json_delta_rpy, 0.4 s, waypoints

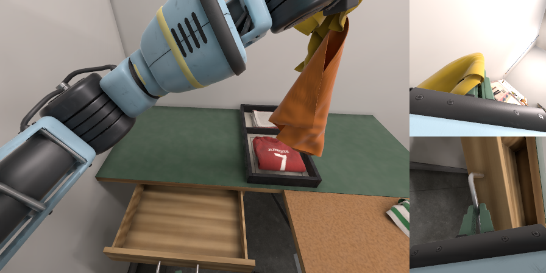R 266 96 727, 73 34 -59, 62 1 78, 10. L 557 -215 1414, 69 -72 9, -70 -62 36, 4. Base. Head 5 42. Camera 143 7 1412, 74 7 -67, 9 -100 0

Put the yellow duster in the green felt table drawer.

{"right": {"position": {"x": -15.7, "y": 1.0, "z": 2.0}, "rotation": {"roll": 0.5, "pitch": 0.2, "yaw": 0.1}, "grip": 0.00}, "left": {"position": {"x": -1.3, "y": -0.1, "z": 0.6}, "rotation": {"roll": 0.0, "pitch": -0.1, "yaw": 0.1}, "grip": 0.00}, "base": {"forward": 0.2, "left": 0.0, "turn_left": 0.0}, "head": {"pan": -0.1, "tilt": -0.1}}
